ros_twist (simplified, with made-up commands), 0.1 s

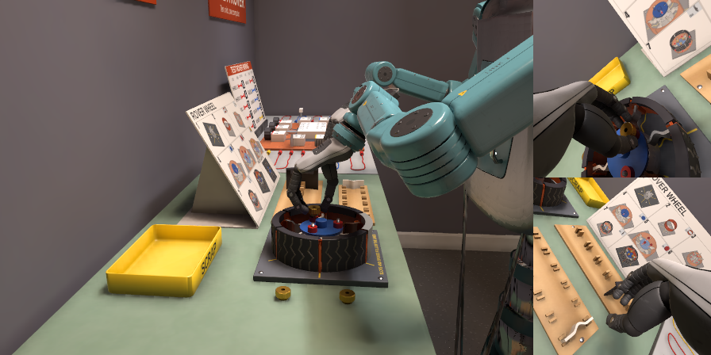R 381 -375 108, 0 0 -100, 94 34 0, 24, tips 15 27 124, 24 66 125, 6 66 125. L 449 23 81, 0 0 -100, -99 -17 0, 22, tips 14 -28 125, 24 -65 125, 7 -65 125. Base. Camera 421 888 387, 13 -95 -27, -99 -13 -2

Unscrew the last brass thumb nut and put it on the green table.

right_twist: {linear: {x: 0.000, y: 0.000, z: 0.000}, angular: {x: 0.00, y: 0.00, z: 0.00}}
right_gripper: {position: 0.024}
right_thumb: {thumb_x: 0.000, thumb_y: 0.000, thumb_z: 0.000}
right_index: {index_x: 0.000, index_y: 0.000, index_z: 0.000}
right_middle: {middle_x: 0.000, middle_y: 0.000, middle_z: 0.000}
left_twist: {linear: {x: 0.003, y: -0.004, z: -0.009}, angular: {x: 0.01, y: 0.00, z: -2.09}}
left_gripper: {position: 0.026}
left_thumb: {thumb_x: 0.000, thumb_y: 0.003, thumb_z: -0.010}
left_index: {index_x: 0.000, index_y: 0.000, index_z: 0.000}
left_middle: {middle_x: 0.000, middle_y: 0.000, middle_z: 0.000}
cmd_vel: {linear: {x: 0.000, y: 0.000}, angular: {z: 0.00}}
